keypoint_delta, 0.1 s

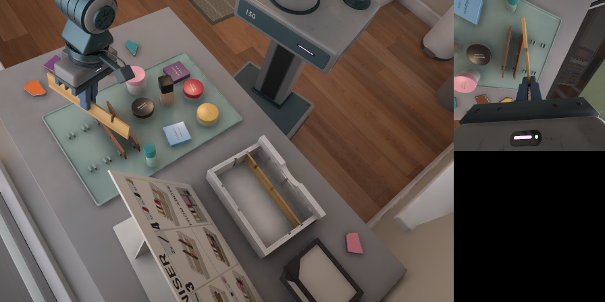R -210 583 396, -19 97 -16, -49 -23 -84, 4. Camera 721, 13 88 46, 99 -14 0

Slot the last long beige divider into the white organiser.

R523490515487496487497497492
